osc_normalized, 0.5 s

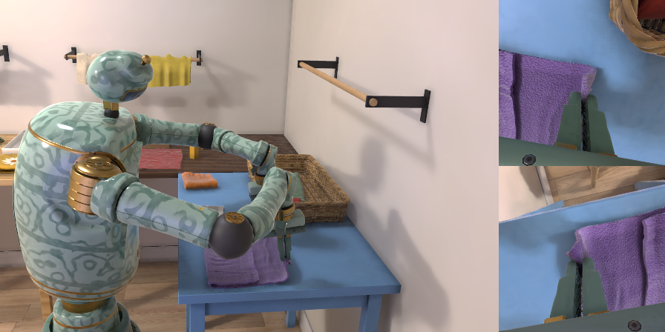R 552 -127 74, 14 1 -99, -99 1 -14, 4. L 558 117 71, 14 -1 -99, 99 0 14, 4. Base. Camera 263 -1222 715, 16 93 -33, 99 -15 4

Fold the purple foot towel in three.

[0.002, 0.000, 0.273, -0.001, -0.007, 0.000, 1.00, 0.005, -0.002, 0.272, -0.001, -0.008, 0.000, 1.00, 0.000, 0.000, 0.000]
